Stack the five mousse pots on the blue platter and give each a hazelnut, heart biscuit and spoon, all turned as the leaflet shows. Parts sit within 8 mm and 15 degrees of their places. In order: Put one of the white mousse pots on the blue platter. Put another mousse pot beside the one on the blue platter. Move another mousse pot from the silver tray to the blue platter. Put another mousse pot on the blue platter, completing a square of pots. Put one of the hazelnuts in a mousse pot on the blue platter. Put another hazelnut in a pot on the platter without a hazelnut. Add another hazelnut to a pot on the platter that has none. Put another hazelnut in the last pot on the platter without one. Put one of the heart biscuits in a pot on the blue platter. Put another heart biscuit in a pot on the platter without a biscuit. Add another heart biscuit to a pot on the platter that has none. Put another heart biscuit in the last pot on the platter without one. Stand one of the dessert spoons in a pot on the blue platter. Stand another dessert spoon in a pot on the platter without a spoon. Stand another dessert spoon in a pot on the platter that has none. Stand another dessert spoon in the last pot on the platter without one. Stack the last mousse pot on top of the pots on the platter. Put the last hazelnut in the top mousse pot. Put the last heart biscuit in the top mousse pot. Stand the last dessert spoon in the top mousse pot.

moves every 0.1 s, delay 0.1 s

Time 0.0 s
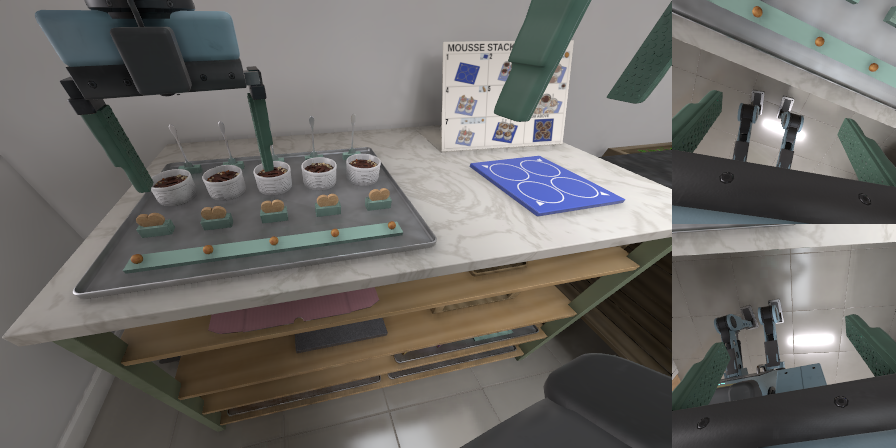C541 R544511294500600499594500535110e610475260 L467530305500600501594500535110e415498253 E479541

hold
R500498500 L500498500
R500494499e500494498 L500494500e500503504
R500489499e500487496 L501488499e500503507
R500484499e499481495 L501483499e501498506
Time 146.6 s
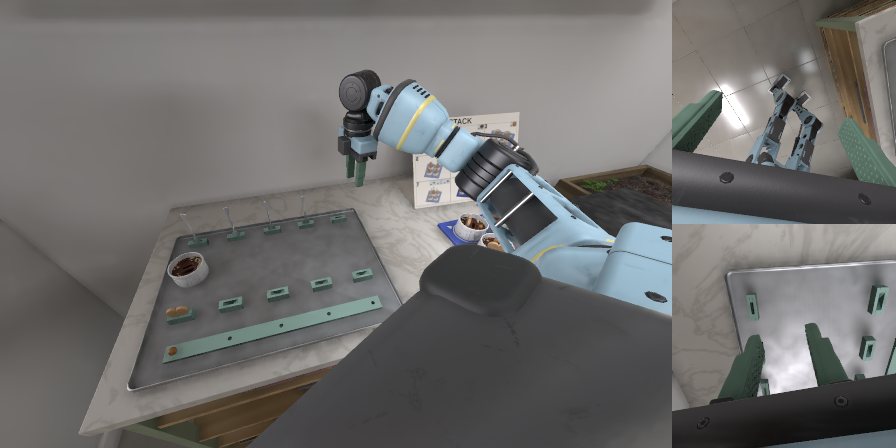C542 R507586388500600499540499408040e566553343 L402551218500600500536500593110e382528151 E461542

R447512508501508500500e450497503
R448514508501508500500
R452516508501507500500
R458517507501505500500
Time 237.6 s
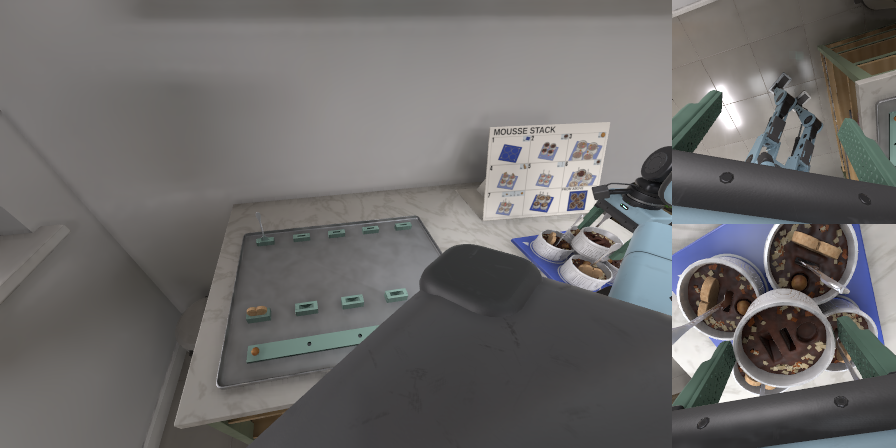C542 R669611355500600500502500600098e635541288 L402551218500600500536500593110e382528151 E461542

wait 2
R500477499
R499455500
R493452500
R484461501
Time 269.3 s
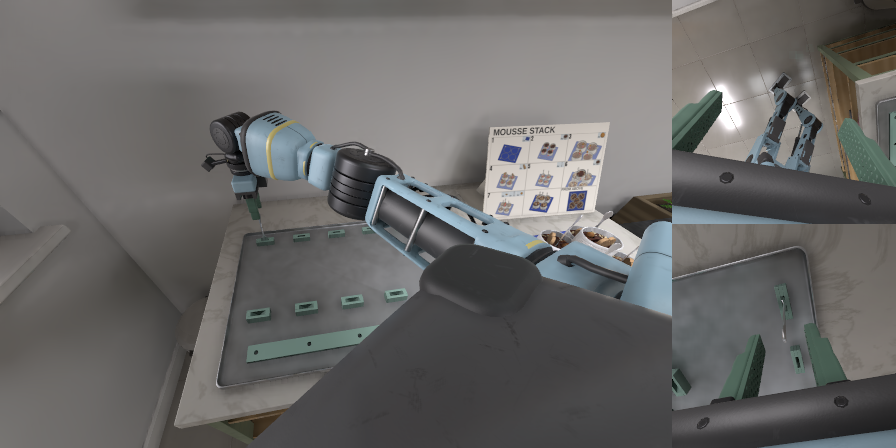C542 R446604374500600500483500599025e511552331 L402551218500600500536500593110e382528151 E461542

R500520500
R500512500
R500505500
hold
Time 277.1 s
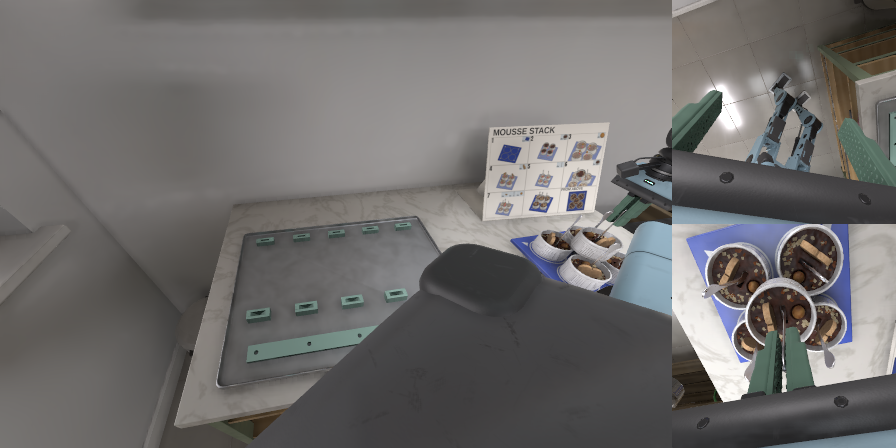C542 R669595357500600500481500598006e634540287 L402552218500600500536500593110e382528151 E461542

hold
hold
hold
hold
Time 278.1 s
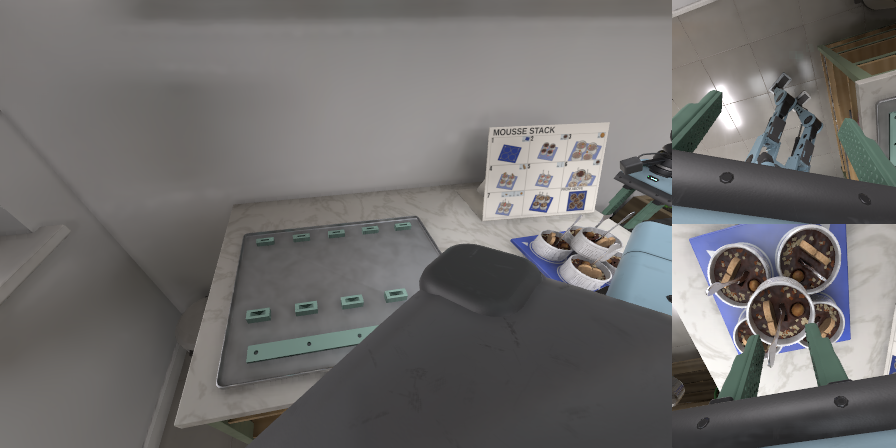C542 R669589357500600500481500598040e634538287 L402552218500600500536500593110e382528151 E461542

R480480496
R468489494
R458496493e506502478
R454500492
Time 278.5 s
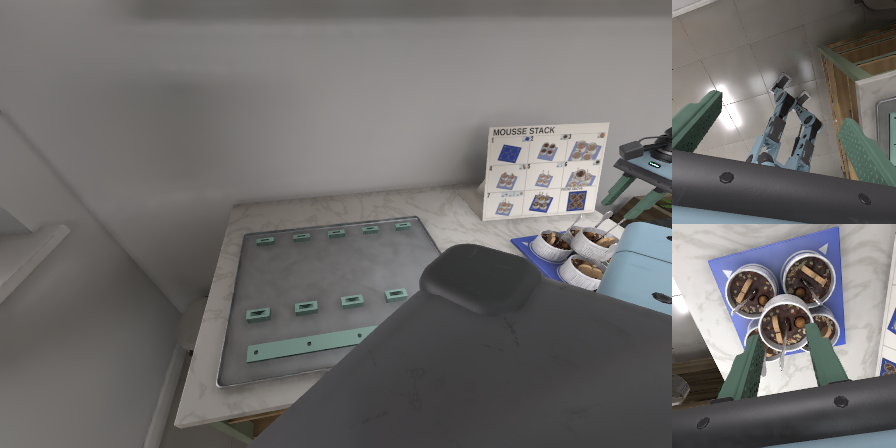C542 R656584354501600500481500598040e636536279 L402552218500600500536500593110e382528151 E461542

R454503492
R454506492
R454508492
R458508493
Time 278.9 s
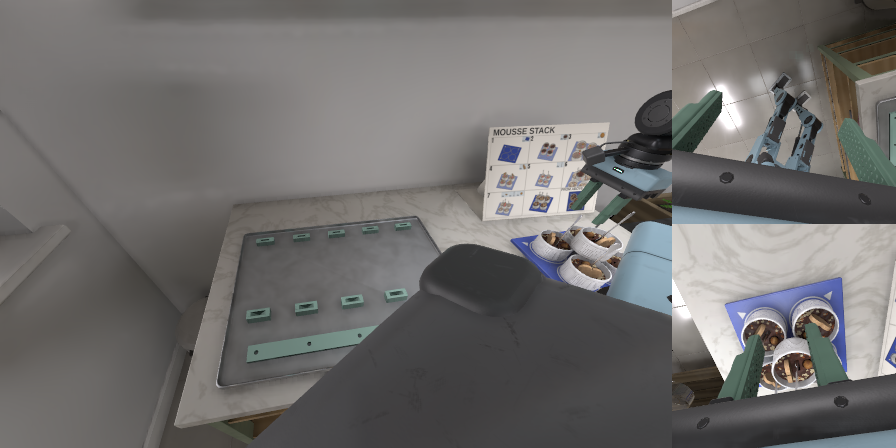C542 R636586350501600500481500598040e638536273 L402552218500600500536500593110e382528151 E461542

R464507494
R473506495
R481504497
R490502499
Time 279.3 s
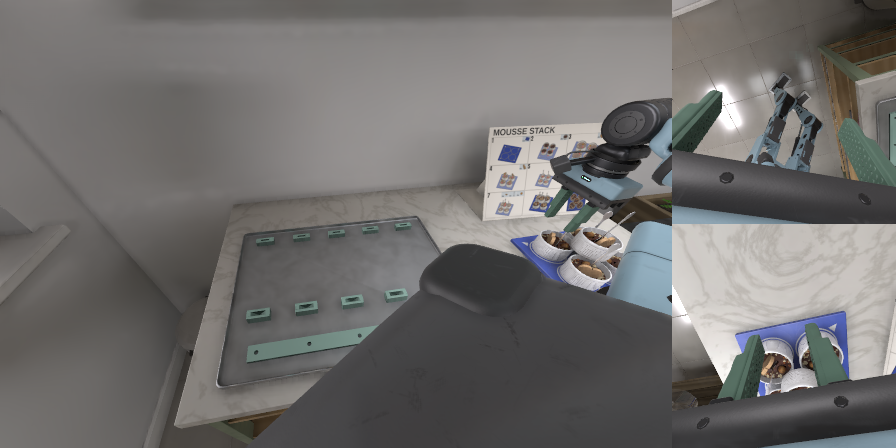C542 R623588348500600500481500598040e638536272 L402552218500600500536500593110e382528151 E461542

R496501500
hold
hold
hold
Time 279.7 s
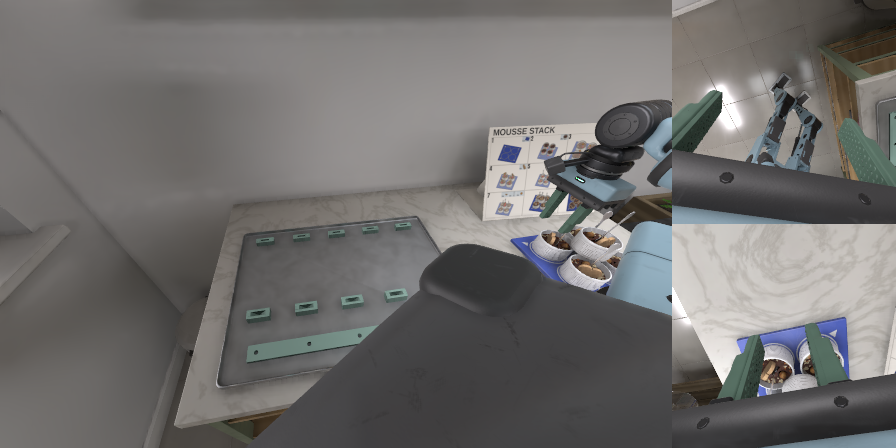C542 R622588348500600500481500598040e638536272 L402552218500600500536500593110e382528151 E461542

hold
hold
hold
hold
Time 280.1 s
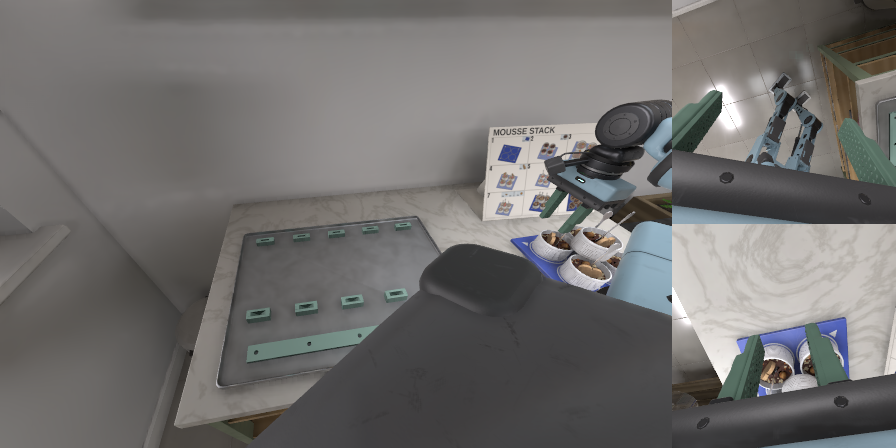C542 R622588348500600500481500598040e638536272 L402552218500600500536500593110e382528151 E461542

hold
hold
hold
hold
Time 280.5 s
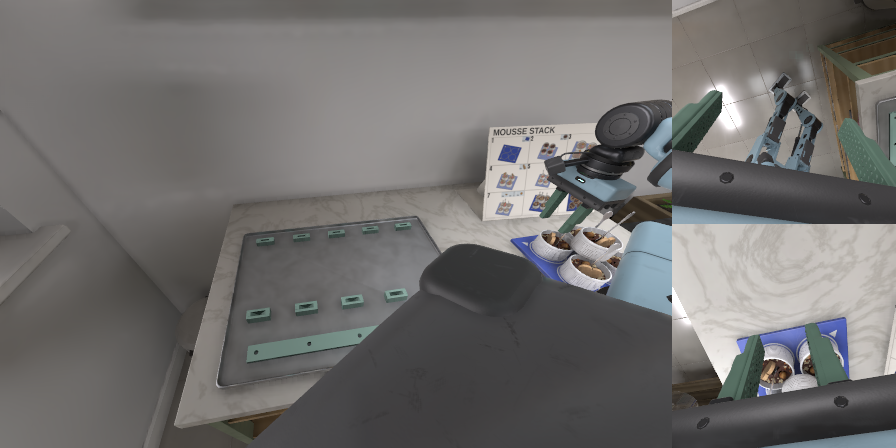C542 R622588348500600500481500598040e638536272 L402552218500600500536500593110e382528151 E461542

done
